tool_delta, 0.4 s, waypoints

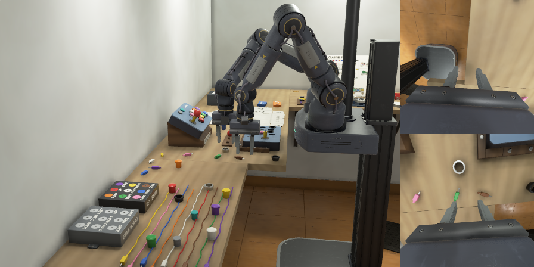R 100 558 1831, 1 100 0, 98 -1 -20, 50. L 163 551 1658, 0 100 0, -98 0 20, 42. Base. Camera 640, 0 28 96, 100 2 0

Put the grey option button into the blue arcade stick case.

R414489518501499500500 L623522513500501500500 B500500500
